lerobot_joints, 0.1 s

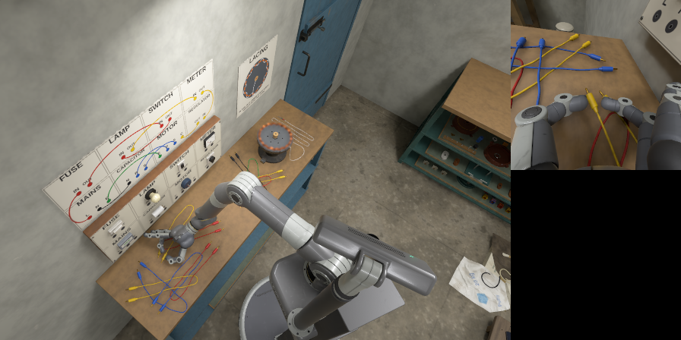R joints -28 74 8 88 -72 -56 115, 451 537 840, -21 83 -52, 93 33 16, 20, tips 0 -25 158, 30 120 161, 0 19 159, -30 123 158. Torso joints 885. Base. Camera -116 444 2381, 46 -26 -85, -39 -92 7
{"j1.pos": -28.5, "j2.pos": 73.6, "j3.pos": 7.6, "j4.pos": 88.4, "j5.pos": -72.1, "j6.pos": -56.2, "j7.pos": 115.1, "grip.pos": 13, "thumb_x.pos": 0.0, "thumb_y.pos": -25.0, "thumb_z.pos": 157.7, "index_x.pos": 30.3, "index_y.pos": 119.7, "index_z.pos": 161.4, "middle_x.pos": 0.0, "middle_y.pos": 18.6, "middle_z.pos": 159.4, "ring_x.pos": -30.3, "ring_y.pos": 123.4, "ring_z.pos": 157.7, "t1.pos": 885.1, "forward.pos": 0.0, "left.pos": 0.0, "turn_left.pos": 0.0}

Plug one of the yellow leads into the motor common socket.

{"j1.pos": -28.5, "j2.pos": 73.9, "j3.pos": 7.6, "j4.pos": 88.2, "j5.pos": -72.1, "j6.pos": -56.2, "j7.pos": 115.0, "grip.pos": 12, "thumb_x.pos": 0.0, "thumb_y.pos": -24.0, "thumb_z.pos": 157.7, "index_x.pos": 30.3, "index_y.pos": 124.5, "index_z.pos": 156.9, "middle_x.pos": 0.0, "middle_y.pos": 18.3, "middle_z.pos": 160.0, "ring_x.pos": -30.3, "ring_y.pos": 124.7, "ring_z.pos": 155.9, "t1.pos": 885.1, "forward.pos": 0.1, "left.pos": 0.0, "turn_left.pos": 0.0}
